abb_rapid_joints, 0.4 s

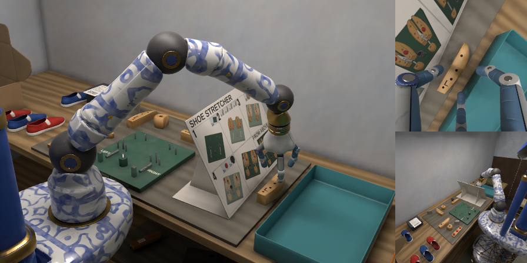R joints 46 38 7 84 7 48 42, 516 -352 104, 25 0 -97, 3 -100 0, 69, tips 0 -46 146, 35 20 146, -35 20 146. Torso joints 521. Base. Camera -499 -753 754, 74 51 -45, 58 -82 3
MoveAbsJ [46.2,37.6,6.5,84.1,7.4,48.0,42.5], vmax, fine, tool0;
g_MoveTo 69.0;
Set_thumb [0.0,-45.8,146.2];
Set_index [35.5,20.4,146.4];
Set_middle [-35.4,20.4,146.4];
Set_torso [521.1];
Set_base [0.0,0.0,0.0];

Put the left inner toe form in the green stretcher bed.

MoveAbsJ [46.2,39.5,6.5,85.2,7.6,45.3,41.9], vmax, fine, tool0;
g_MoveTo 73.9;
Set_thumb [0.0,-44.8,146.9];
Set_index [38.9,22.5,146.9];
Set_middle [-38.9,22.6,146.9];
Set_base [0.0,-0.1,0.0];
